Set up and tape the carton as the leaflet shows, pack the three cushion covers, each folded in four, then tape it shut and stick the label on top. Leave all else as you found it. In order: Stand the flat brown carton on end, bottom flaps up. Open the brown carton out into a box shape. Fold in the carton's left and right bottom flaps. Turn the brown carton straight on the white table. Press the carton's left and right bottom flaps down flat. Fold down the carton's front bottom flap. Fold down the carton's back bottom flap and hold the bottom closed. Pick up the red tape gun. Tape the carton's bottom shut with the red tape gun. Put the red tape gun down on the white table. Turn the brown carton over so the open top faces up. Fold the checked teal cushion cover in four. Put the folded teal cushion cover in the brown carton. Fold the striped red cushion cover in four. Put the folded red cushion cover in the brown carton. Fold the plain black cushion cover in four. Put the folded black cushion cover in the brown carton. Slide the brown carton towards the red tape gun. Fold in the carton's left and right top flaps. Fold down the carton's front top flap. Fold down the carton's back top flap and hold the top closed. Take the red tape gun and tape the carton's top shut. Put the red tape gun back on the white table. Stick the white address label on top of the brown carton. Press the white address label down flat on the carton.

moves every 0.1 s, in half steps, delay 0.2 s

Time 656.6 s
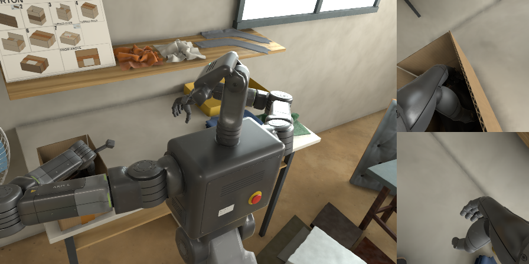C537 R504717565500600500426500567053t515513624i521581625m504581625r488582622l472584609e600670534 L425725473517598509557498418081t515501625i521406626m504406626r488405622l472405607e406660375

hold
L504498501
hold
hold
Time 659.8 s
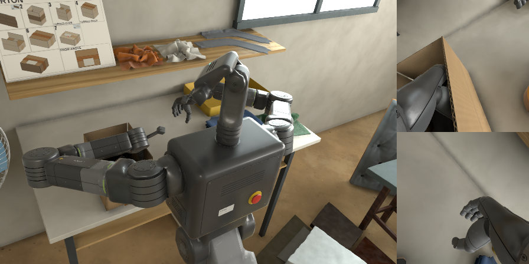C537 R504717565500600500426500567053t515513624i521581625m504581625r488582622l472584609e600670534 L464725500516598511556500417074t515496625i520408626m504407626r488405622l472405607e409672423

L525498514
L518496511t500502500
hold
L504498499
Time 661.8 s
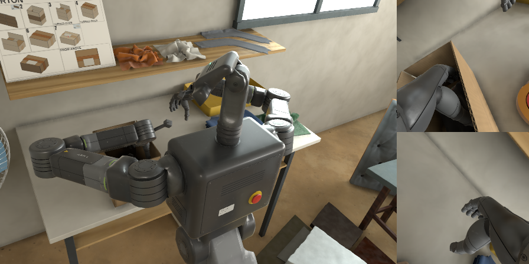C537 R500709564500600500430500571081t514499624i521595626m504595625r487596622l473593607e597668535 L467717502513599509555501417096t515511623i521396625m504395625r488396622l472397603e411669430

R455448478493512493500t500497499r500504499e437470509 L471424477494520509500e483446462
R457454477491512494500 L471428475494524509500e484454456
R462458479493510495500 L473434476493528507500e483462450
R466466480495508495500 L475444476493532505500e487470450
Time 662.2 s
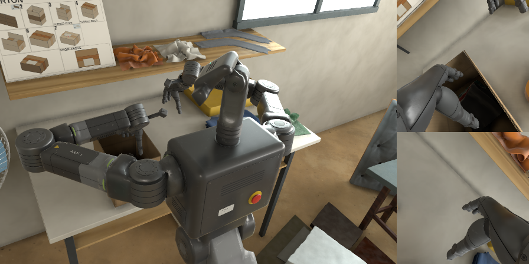C537 R491698559504600495437507578096t515488623i521601626m504606625r487606622l472604602e585662538 L461701497506600503544500410096t515512623i521396625m504394626r488394622l472396602e407657424

R470470483495508497500 L480450477494532503500e491474453
R475474486495508497500 L482458479494532503500
R480482489 L484468480494532503500
R484488491500502498500 L487476482494532501500
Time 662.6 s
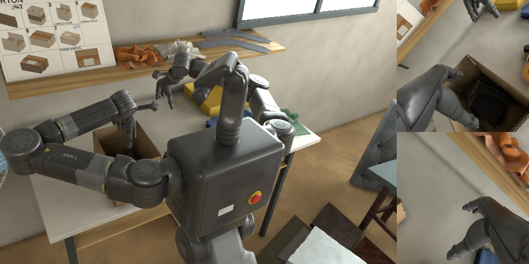C537 R483690555507599490444513582096t515487623i521601626m504606625r487607621l472604602e572657538 L455689491502600497520497402096t515512623i521396625m504394626r488394622l472396602e404649412

R491492494500502500500 L494484487496526501500
R495494495 L496490491496518501500
L499494494498508500500
R502498498500500500500
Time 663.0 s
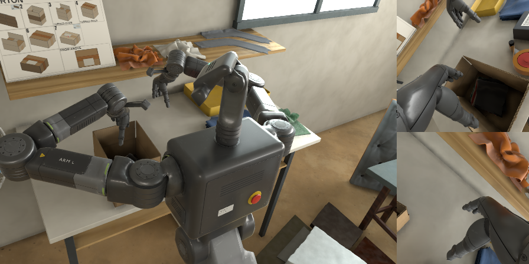C537 R480689554508599489445513582096t515487623i521601626m504606625r487607621l472604602e568656537 L453686488501600494502494400096t515512623i521396625m504394626r488394622l472396602e403649407

hold
L504500499
hold
hold
R504498499 L504498499
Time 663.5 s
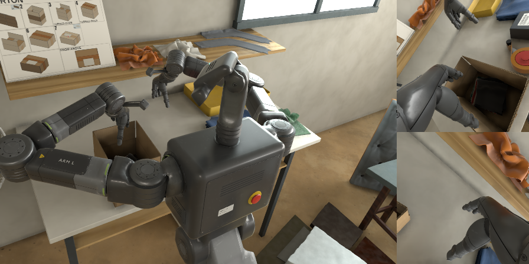C537 R480689554508599489445514582096t515487623i521601626m504606625r487607621l472604602e568656537 L452686488500600493500493400096t515512623i521396625m504394626r488394622l472396602e403649406

L506498499
hold
hold
R502498500
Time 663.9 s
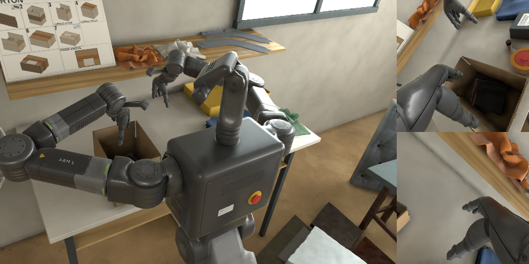C537 R480689554508599489445514582096t515487623i521601626m504606625r487607621l472604602e568656537 L453686488501600493500493400096t515512623i521396625m504394626r488394622l472396602e403649406

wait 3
Lt502499501i500497499
Lt523486503i500494498m500495499r500498499
Lt551456495i502478488m500486497r499490496l498497498
Lt556428476i504471482m501471491r497476489l496495496
Lt528414457i505472479m501466484r496475486l492487490
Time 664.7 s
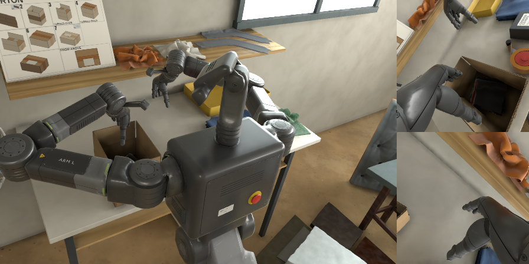C537 R480689554508599489445514582096t515487623i521601626m504606625r487607621l472604602e568656537 L453686488500600493500493400094t543496625i522388621m504387625r487390620l472395602e403649406

Lt491427458m501472481r496479485l490483484
Lm500485487r498488490l492486485
Lt484484491i501495494m500493493r499491491l496494493
Lt490495499i501494493m500497497r500494494l498496495
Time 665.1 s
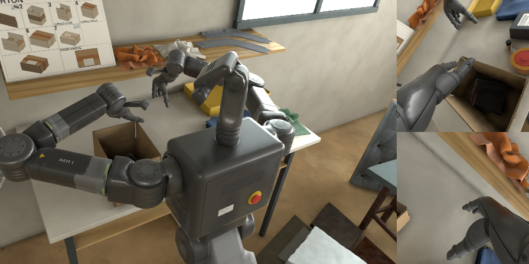C537 R480689554508599489445514582096t515487623i521601626m504606625r487607621l472604602e568656537 L453686488501600493500493400031t565402577i526363604m505350605r483361603l462381590e403649406

Ll499498497
Lr500499499
Lt499499499i500496495l500498497 B499501501
Lt500499499 B492505504
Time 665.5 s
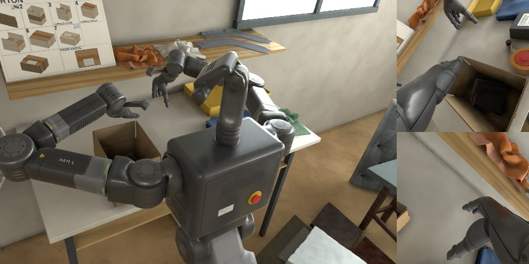C537 R480689554508599489445514582096t515487623i521601626m504606625r487607621l472604602e568656537 L453686488500600493500493400029t555397576i527360601m504347602r483355597l460379588e403649406

L502498498l500498497 B481513510
B469521517
Ll499498497 B459527523
Lt501500500 B452530526
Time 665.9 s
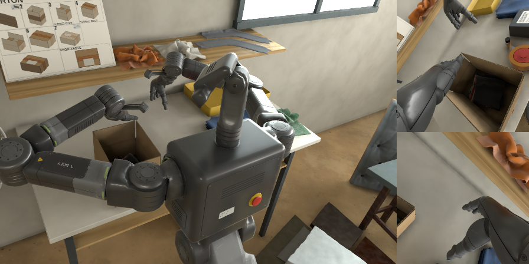C537 R477689545508599488443514581096t515487623i521601626m504606625r487607621l472604602e565655529 L451686478500600493503493400028t556396575i526359600m504347602r483355598l461380588e403648393

B451531527
Lt499500500 B454529525
Lt497499500 B460525522
B470519517
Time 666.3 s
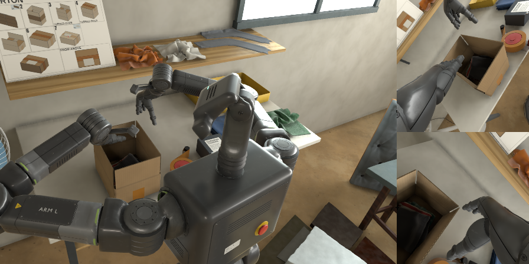C537 R467688512509599490436513576096t515487623i521601626m504606625r487607621l472604602e556655507 L447686444501600494511494401029t557397574i526359600m504347602r483355598l460380588e406649359

Lt499499500 B483512510
Lt501500500
L498502511498502500500
Lt501500500
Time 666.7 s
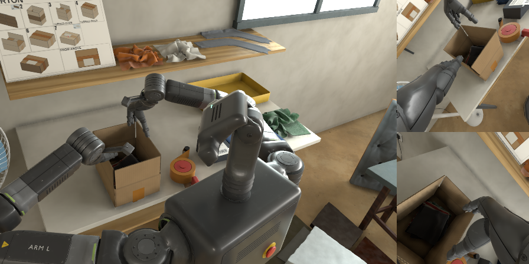C537 R464688499509599491434513574096t515487623i521601626m504606625r487607621l472604602e553656497 L446685430501600494514494401028t555396575i526359600m504347602r483355598l460380588e408649345

Lt502501500
Lt499500500
hold
Lt499500500
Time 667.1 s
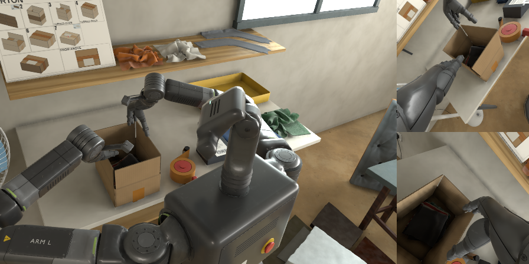C537 R464689502509599490434514574096t515487623i521601626m504606625r487607621l472604602e553656497 L446686433501600493513493401029t557397574i526359600m504347602r483355598l460379588e408649345

hold
hold
hold
hold
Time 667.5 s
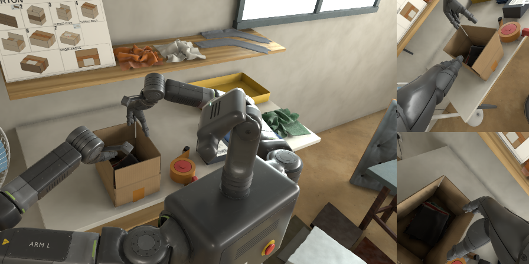C537 R464689501509599490434514574096t515487623i521601626m504606625r487607621l472604602e553656497 L446686432501600493513493401029t555396574i526359600m504347602r483355598l460379588e408649344

hold
hold
hold
hold
